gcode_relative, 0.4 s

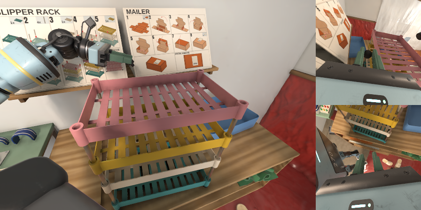R 297 -147 459, 15 55 -82, 96 -27 0, 24. L 549 357 491, 53 -81 -25, -84 -54 0, 23. Base. Head 27 36. Camera 162 40 637, 72 37 -59, 45 -89 0

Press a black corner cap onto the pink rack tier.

T2 G91 G1 X46.1 Y-82.4 Z12.3 A7.9 B5.1 C2.0 S0.0
